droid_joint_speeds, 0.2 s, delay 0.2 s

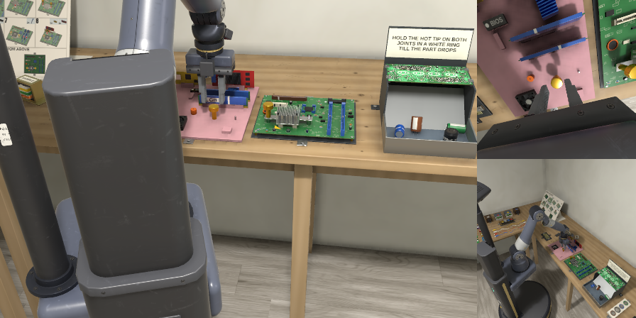R joints 23 38 90 0 52 -3, 469 -174 867, -1 0 -100, -34 -94 0, 34. Torso joints 463. Base. Camera -712 -55 1469, 82 -12 -55, -17 -98 -3

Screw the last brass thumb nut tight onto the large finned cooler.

[0.00, 0.04, 0.03, 0.00, -0.06, 0.00, 0.69, 0.000, 0.000, 0.000, 0.00]
